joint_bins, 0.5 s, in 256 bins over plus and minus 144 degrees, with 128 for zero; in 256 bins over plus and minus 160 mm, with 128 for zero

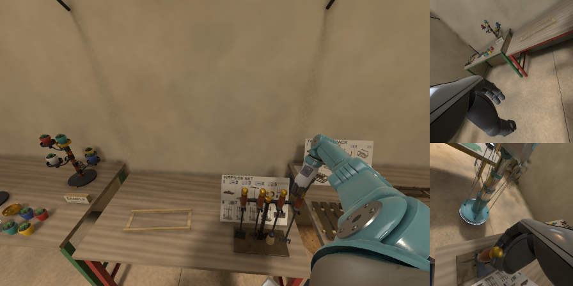R joints 18 62 7 32 73 -98 -135, 233 -671 1079, -3 -19 -98, 13 97 -19, 19, tips 14 28 124, 21 63 126, 4 61 125. L joints -59 21 21 104 69 -19 -44, 95 420 933, 0 0 -100, -100 0 0, 49, tips 15 -15 124, 21 -79 126, 4 -79 125. Torso joints 578. Base. Head -41 33. Camera 82 -58 1657, 64 -55 -54, -65 -76 0

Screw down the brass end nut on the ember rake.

101 120 155 154 128 146 186 11 129 131 127 128 127 127 129 127 128 128 128 128 128 128 128 128 131 128 128 128 128 128 128 128 128 128 128 128 128 128 128 128
